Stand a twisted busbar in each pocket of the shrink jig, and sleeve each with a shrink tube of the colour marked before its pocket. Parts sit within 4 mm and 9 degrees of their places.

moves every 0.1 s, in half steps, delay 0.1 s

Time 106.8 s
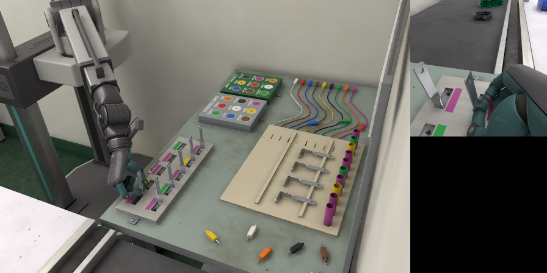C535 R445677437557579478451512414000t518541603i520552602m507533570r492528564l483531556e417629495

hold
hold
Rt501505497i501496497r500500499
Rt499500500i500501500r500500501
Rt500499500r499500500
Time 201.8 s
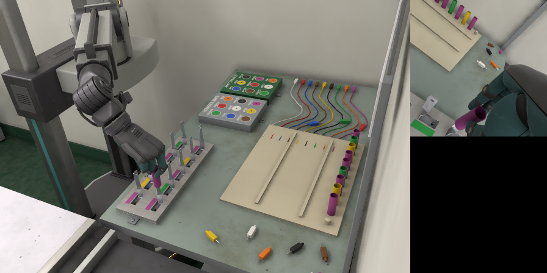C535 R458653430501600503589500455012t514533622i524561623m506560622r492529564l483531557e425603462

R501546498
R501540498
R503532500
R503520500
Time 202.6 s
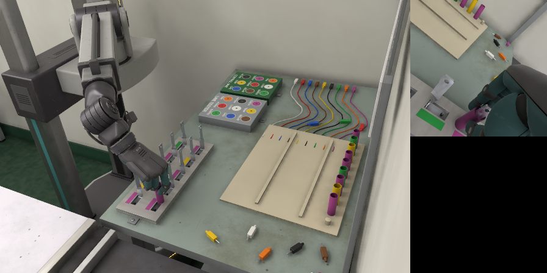C535 R458665430502600502589500455012t514533622i524561623m506560622r492529564l483531557e425612462

Rt501505499m500497499
R502502501t500502500i500499500m500499500r500500499l500500501
Rt500499500i500501500m500501500r500500501l500500501
R503498500r500500499l501500500
R501494498i500501500r500500499l501500500
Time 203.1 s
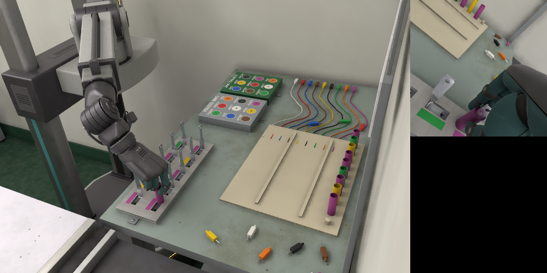C535 R458665430502600502589500455014t514532622i524562623m506561623r492529565l483531557e425612462

R501486498t500499500i500501500m500501500r500500499
R503464500t500497500i500504500m500504500
R507442500t500494500i500507500m500508500r500500503l500499504
R525438496t501493500i500508500m500509500r500499505l499500505
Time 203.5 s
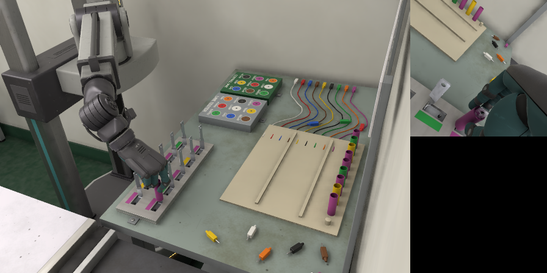C535 R458659430502600502589500455019t514530622i524565623m506563623r492529565l483531557e425605462

R549448492i500505500m500506500r499502509l499501509
R574468488499500502500r499502507l500501506
R594486486r499501504l500501504
R605496484r500501503l500501502
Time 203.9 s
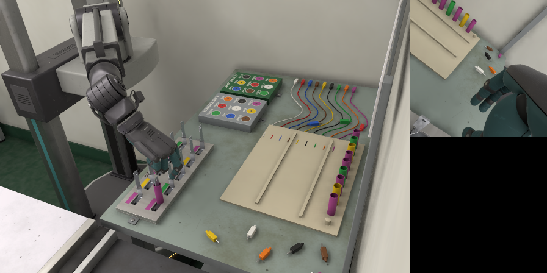C535 R470649428500600502589500455032t515524622i524571623m506571623r492530574l482531565e438599459

R608498484r500501503l500501502
R608498484l500501502
R608500484r500501502l500500504
R608500484498500499500
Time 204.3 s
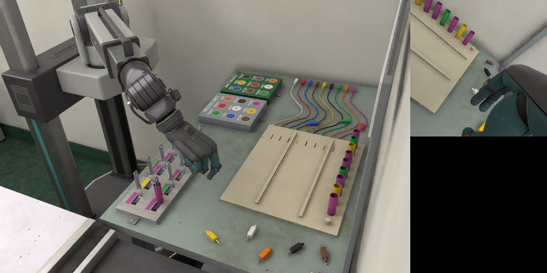C535 R493649425500600502589501455032t515524622i524571623m506571623r491531577l482533568e458598455

R608500484
R606500485498502499500
R606500482
R606500482498500499500
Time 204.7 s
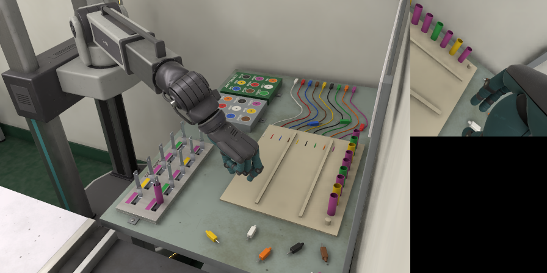C535 R516649422500600501589501455032t515524622i524571623m506571623r491531578l482532570e479598450

R606504482
R606508485498500499500
R605512484
R602514484
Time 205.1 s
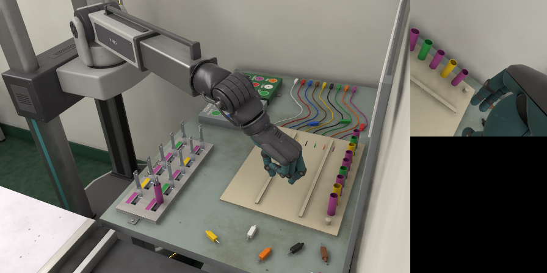C535 R540650418500600501589501455032t515524622i524571623m506571623r491531578l482532570e500599445

R596514485
R582514487
R564512488
R543508493
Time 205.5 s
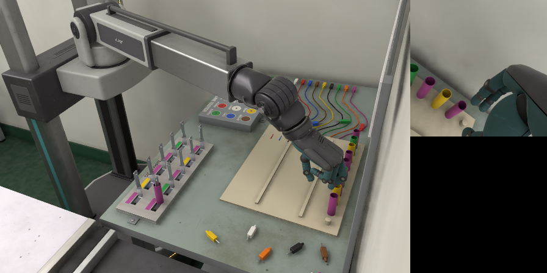C535 R559653415500600501589501455032t515524622i524571623m506571623r491531578l482532570e517602442

R524504495
R511500498
hold
R502500501
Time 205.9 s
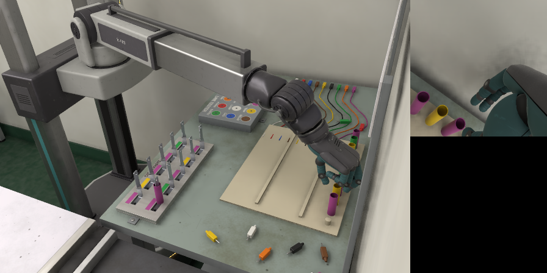C535 R564653414500600501589500455032t515524622i524571623m506571623r491531578l482532570e520602441

hold
R500500500499500502500
hold
hold
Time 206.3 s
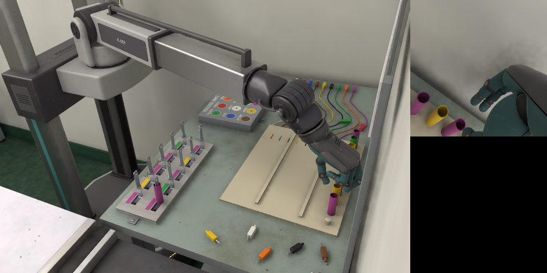C535 R564653414499600500589500455032t515524622i524571623m506571623r491531578l482532570e520602441

hold
hold
hold
R498500499
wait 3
R500520500
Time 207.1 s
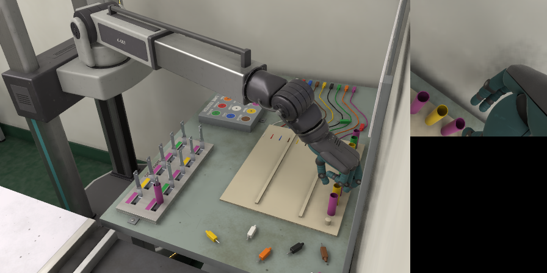C535 R564653414499600500589500455032t515524622i524571623m506571623r491531578l482532570e520602441

R500540500
R502550501
R502550501
R500540500
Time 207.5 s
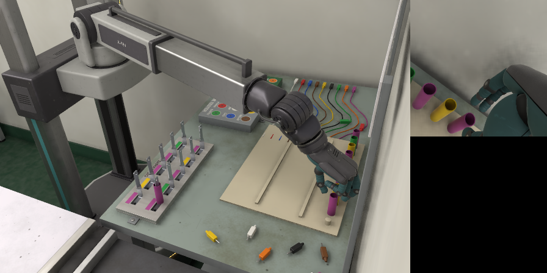C535 R564663415499600500589501455032t515524622i524571623m506571623r491531578l482532570e520611441

R501528498
R500514500
hold
R500500500
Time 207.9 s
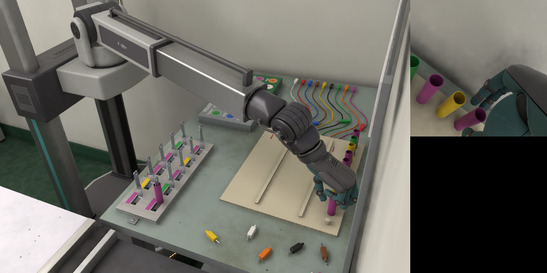C535 R564667415499600500589500455032t515524622i524571623m506571623r491531578l482532570e520614441

hold
Rt500502500i500498500m500499500
Rt500505500i500495500m500496500
Rt500505500m500496500
Rt500505500i500495500m500496500
Rt500504500i500495500m500496500
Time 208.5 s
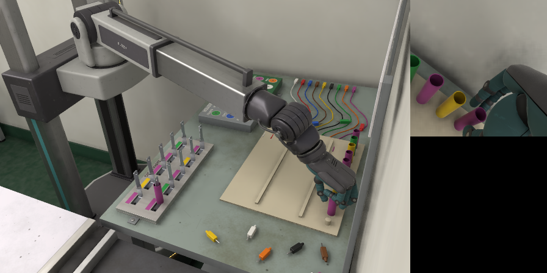C535 R564667415499600500589500455023t515528622i524566623m506567623r491531578l482532570e520614441

Rt500504500i500495499m500496500
Rt500504500i500495499m500496500
Rt500504500m500496500
Rt500499500i500503501m500496501
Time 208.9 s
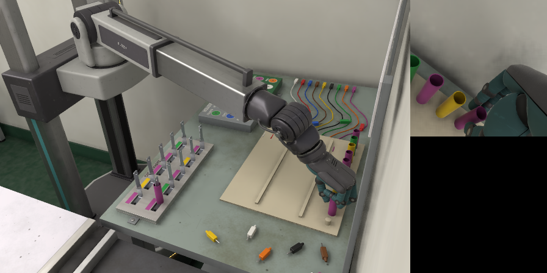C535 R564667415499600500589500455015t515532622i524561622m506562623r491531578l482532570e520614441

Rm500496500
Rt500502499i500502500m500499499
Rt501507498i499497499m500498498r500500498l501500500
R500496500t501508498r500499496l501499497
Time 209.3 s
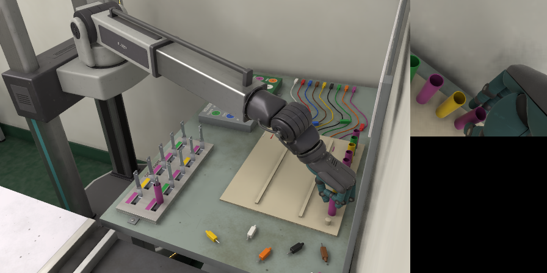C535 R564667414499600500589500455015t515532622i524564623m506560623r491531578l482532570e520614441

R500484500l501499496
R499468502t500506498i500497500m500497499r500499496l501499496
R491450506t500507498m500496499r500499496l502499496
R478436509i500496500r500499496l502500496
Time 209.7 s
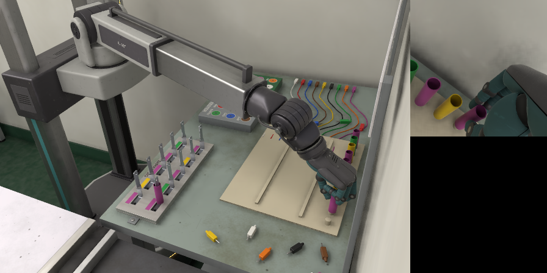C535 R564662415499600500589500455012t515534622i524563623m506560622r492530574l483531566e519608442

R459428514501502498500t500508498i499495499m500495498r500499496l501500496
R442432517t500509497r500499496l501500497
R425446513504500498500t500510497i499495499m500495498r500499496l500500497
R411462508508498496500t501512496m500494498r500499496l500500497
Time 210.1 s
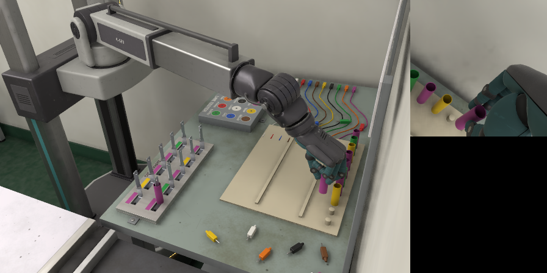C535 R553647418501600500589500454012t515534622i524562623m506559622r492529570l484530561e507596445

R402474504511498496500i499494499r500499496
R394480500511500496500r500500496l500501498
R393482499510500497500
R393484499510500497500r500500497
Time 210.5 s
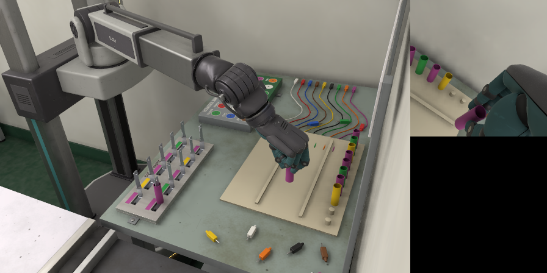C535 R531641419505600507589499454011t515534622i524561623m507559623r492528566l483531557e485592445

R393484499512500497500
R393484502512500497500
R394486500510498497500
R393488499510498497500
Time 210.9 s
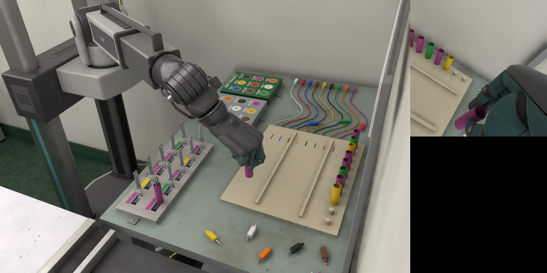C535 R508638420508599515589500454011t515534622i524561623m507559623r492528564l483531556e463590443

R393492499511500496500
R393498499511500496500
R393500499512500497500
R392502501511500498500
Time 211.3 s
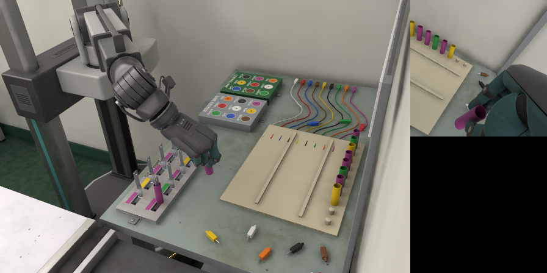C535 R484636420512597522589499455011t515534622i524561623m507559623r492528564l483531556e441590441

R392502501510498497500
R393502499511498496500
R396502499511500496500
R400502500511500498500
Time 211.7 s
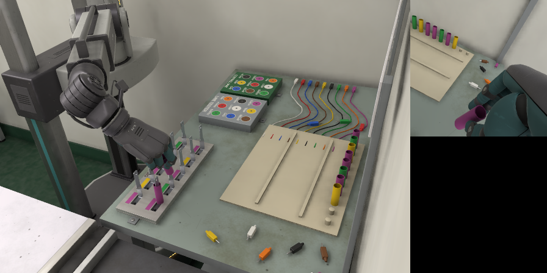C535 R461636420515594529589499455011t515534622i524561623m507559623r492528564l483531556e420591440

R414502498508498499500
R434502498507498498500
R456502499506500499500
R476502499
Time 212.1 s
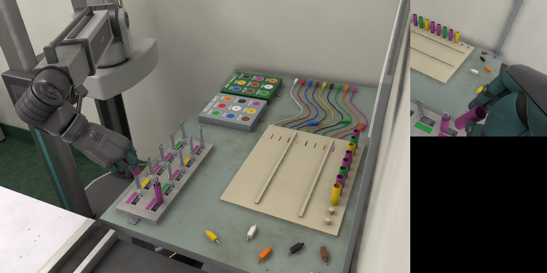C535 R443636421518592534589500455011t515534622i524561623m507559623r492528564l483531556e406592438

R491502498
R498500499
R502500501502500501500
hold
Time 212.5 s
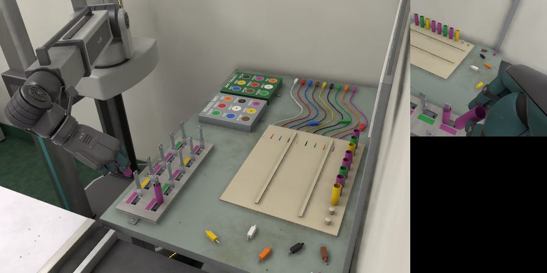C535 R441636420517592535589500455011t515534622i524561623m507559623r492528564l483531556e405592437

R503500500 B500501500
B496507500
B491516500
B488521500
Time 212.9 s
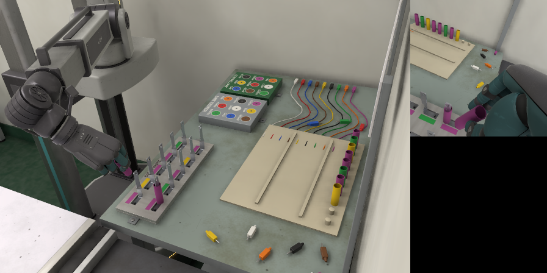C535 R441637422517592536589501455011t515534622i524561623m507559623r492528564l483531556e405592441

B490518500
Rm499496499r500501498
hold
Ri499495499
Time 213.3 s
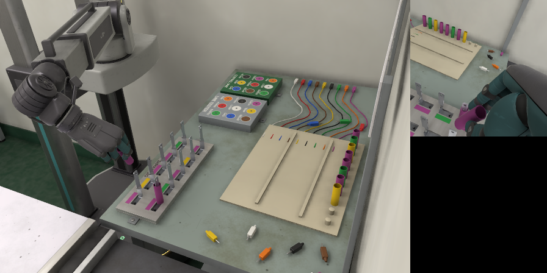C535 R441636430517592535589501455011t515534622i524561623m506559623r492529564l483531556e405592446

Rt502509497i500497499m500497498
Rr499500499
Rm500497499
Rt500508497i499496499l501500501
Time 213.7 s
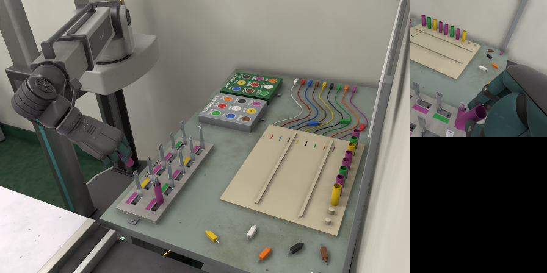C535 R440636429517592535589501455011t516534622i524562623m506559623r492529563l483531556e405592446

hold
hold
R502512501501500498500
R500526503
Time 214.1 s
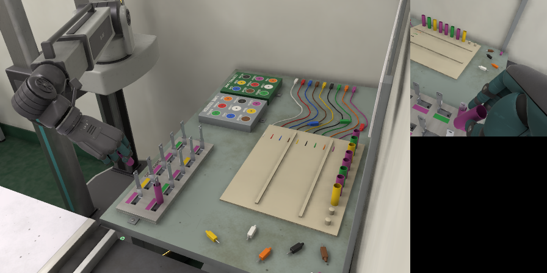C535 R440637430517592536589500455011t515535622i524562623m506560623r492529564l483531556e405593446

R500524500503500500500
R500514500
R502508501
R503504500
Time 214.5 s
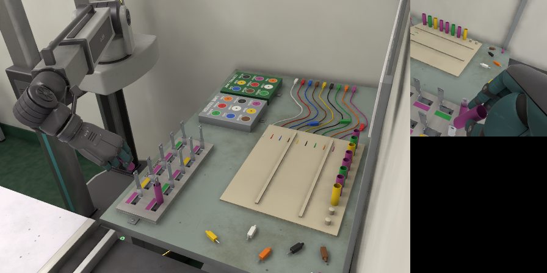C535 R440641430518591537589501455011t515535622i524562623m506560623r492529564l483531556e404597446

hold
hold
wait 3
R504500501
Rt499507498m500496498
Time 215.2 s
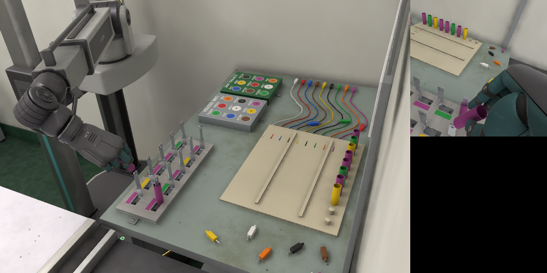C535 R440641430518591537589501455011t515535622i524562623m506560623r492529564l483531556e404597446

hold
hold
R502500501493502500500
R500502503486502499500
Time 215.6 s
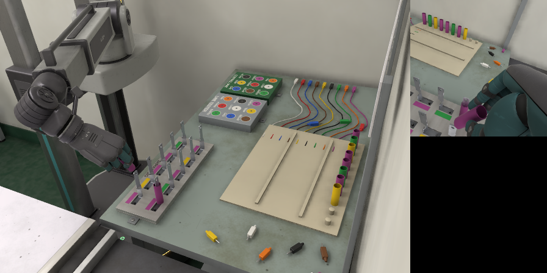C535 R440641430518592535589500455011t515535622i524562623m506560623r492529564l483531556e404597447

R502508507
R504516508497500500500
R505518506
R505514504
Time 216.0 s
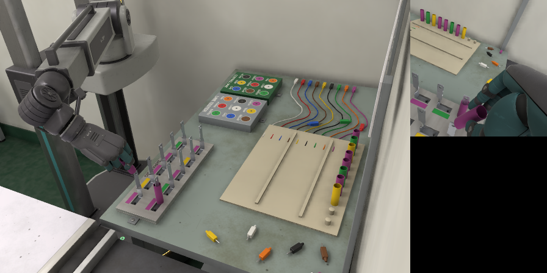C535 R441644431518593531589497455011t515534622i524562623m506560623r492529564l483531556e405599450

R506508505
R506502509
R507500510497500500500
R509500512493500502500
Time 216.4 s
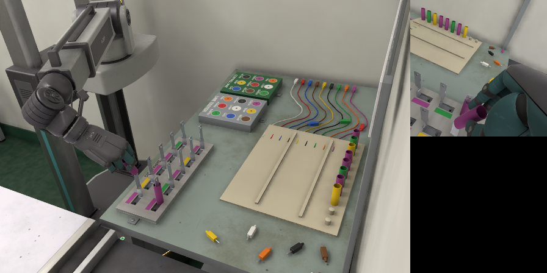C535 R442645433518594529589497455011t515535622i524562623m506560623r492529564l483531556e405600452

R509498514483500510500
R510498517474500515500
R511500518469500514500
R509504514473500512500
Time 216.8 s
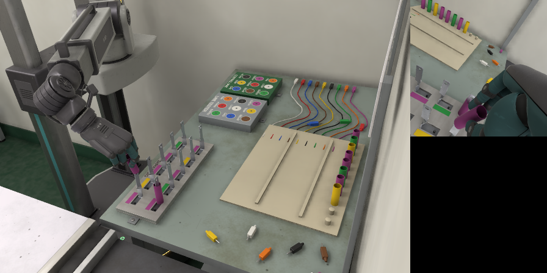C535 R443645436510599513589497455011t515534622i524562623m506560623r492529564l483531556e409597463

R507504508484500508500
hold
hold
hold
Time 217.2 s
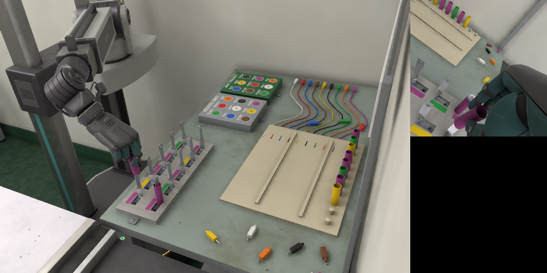C535 R443646436507600506589497455011t515534622i524562623m506560623r492529564l483531556e411597467

R503508502492500504500
R506520505485500506500t501507498i499496499
R505532506485500506500
R502538504488500506500
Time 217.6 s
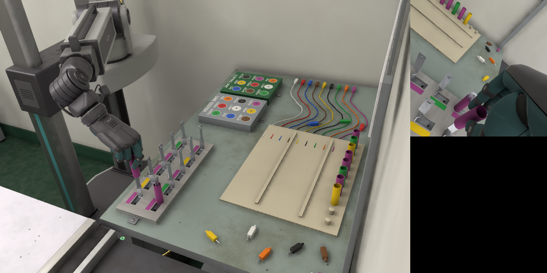C535 R443650437503600498589496455011t515534622i524561622m506559623r492529564l483531556e413600472

R503544502
R503548500
R501546498499500502500
R501540498
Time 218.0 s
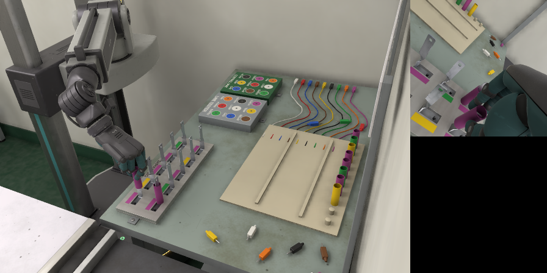C535 R443660437502600495590496456011t515534622i524561622m506559623r492529564l483531556e413608473

R503530500m500497499
R503520500
R503510500
hold
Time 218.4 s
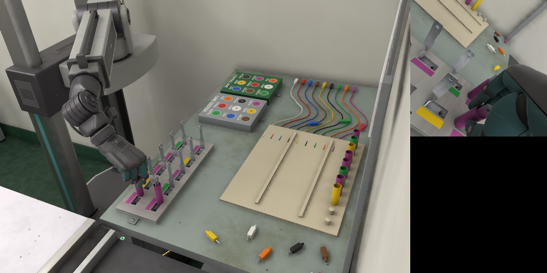C535 R443665437501600495590496456011t515534622i524561622m506560623r492529564l483531556e414612473

hold
Rt500505498i499497499m500498499r500500499
R503502500t500502500i500499500m500499500r500500499l500500501
Rt500499500i500501500m500501500r499500500l500500499
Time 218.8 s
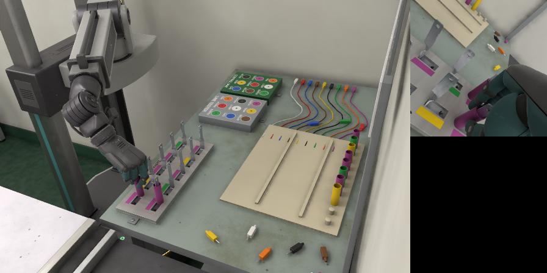C535 R443665437501600495590496456012t515534622i524562623m506560623r492529564l483531556e414612473

R500498500r499500500l501500500
R500492500t500499500i500501500m500501500r500500499l501500500
R503484500t500499500m500501500r501500500
R503464500t500497500i500503500m500504500r500500501l500500501
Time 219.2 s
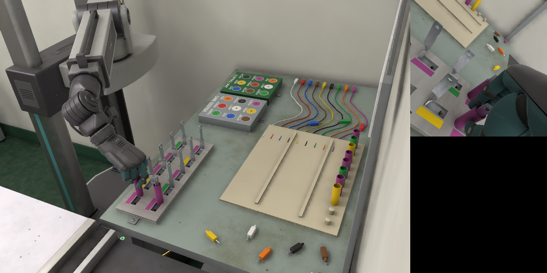C535 R443663437501600495589496456015t515532622i524563623m506561623r492529564l483531556e414611473

R507444500t500493500i500508500m500509500r500500503l500500505
R527438501t500492500i500509500m500509500r499501506l500500508
R550446500i500506500l500500506
R576468499i500501500r499502509l500501508
